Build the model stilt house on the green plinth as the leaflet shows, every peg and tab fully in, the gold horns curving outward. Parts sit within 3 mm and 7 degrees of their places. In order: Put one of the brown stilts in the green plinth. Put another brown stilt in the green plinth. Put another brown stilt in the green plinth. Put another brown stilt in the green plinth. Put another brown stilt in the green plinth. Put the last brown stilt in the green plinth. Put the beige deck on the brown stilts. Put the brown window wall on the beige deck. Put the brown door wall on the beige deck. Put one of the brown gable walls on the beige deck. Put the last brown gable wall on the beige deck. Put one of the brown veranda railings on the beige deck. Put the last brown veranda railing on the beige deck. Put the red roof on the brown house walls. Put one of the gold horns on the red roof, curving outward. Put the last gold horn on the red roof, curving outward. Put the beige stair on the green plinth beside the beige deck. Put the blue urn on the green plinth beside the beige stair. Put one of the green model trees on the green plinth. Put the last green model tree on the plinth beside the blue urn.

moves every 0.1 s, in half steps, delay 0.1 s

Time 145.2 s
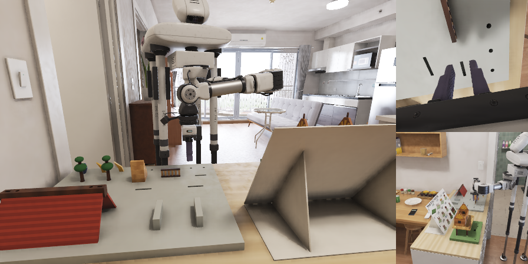C513 R489566420501600501491499600026e574496455

R453532489
R479522493
hold
hold
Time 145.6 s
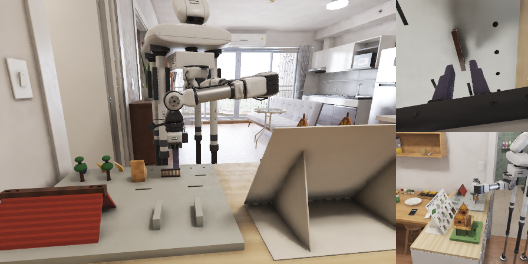C513 R479571418500600501491499600026e565499444

hold
R502518501498502499500
R502536501
R502538501
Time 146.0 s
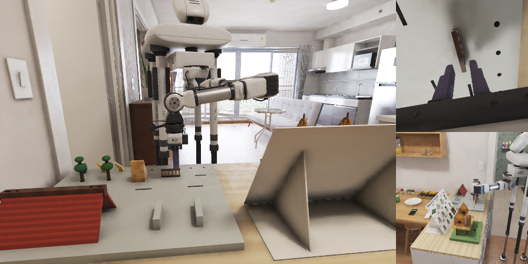C513 R480574418501600500492500600026e565500444

R502526501
R500514500
hold
hold
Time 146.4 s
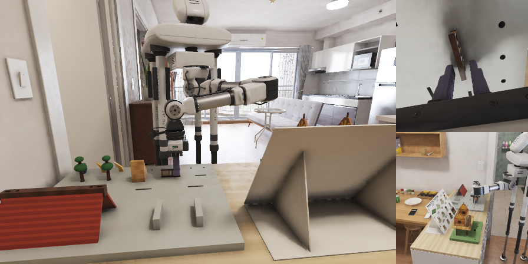C513 R480578418500600500492500600026e565503444

R500500500500500500474
hold
hold
hold
hold
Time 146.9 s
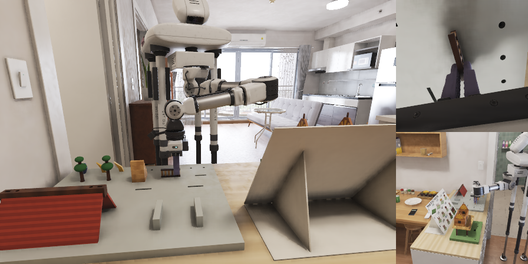C513 R480578418500600500492500600008e565504443

hold
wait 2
R500482500
R502464501
R510450503e509466511
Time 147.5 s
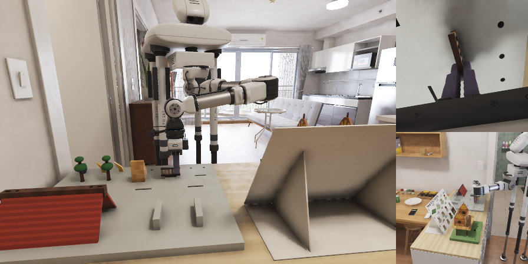C513 R480575418500600500492500600007e565502444

R525444506
R560450511
R594462515
R613470520e571480618
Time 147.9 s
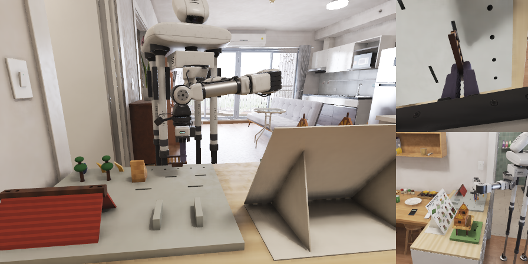C513 R492565420500600500492500600007e574496456

R619476522e563482625
R619478522e550486625
R619476522e538488624
R619476522e528490622
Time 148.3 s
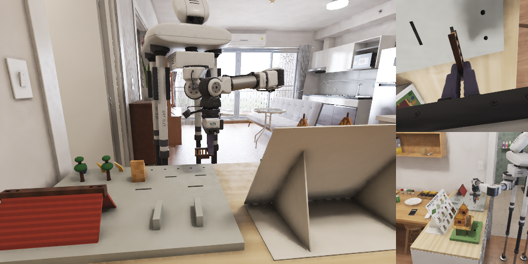C513 R517559424500600500492500600007e585493483

R619478522e519494617
R619478522e509496608
R619478522e502492599
R619478522
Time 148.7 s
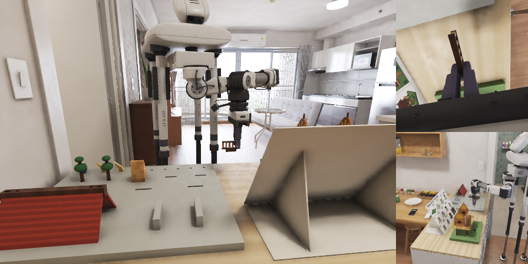C513 R542555429500600500492500600007e588491507

R619476522
R619476522e491496567
R618476519e490492556
R617476521e490494543
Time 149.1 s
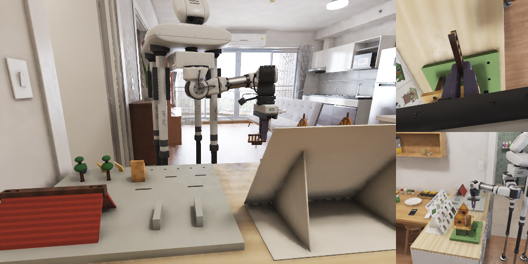C513 R564550432500600500492500600007e587491519

R617478521e493500535
R615484520e495500523
R605496519e497504516
R572520513e499514508
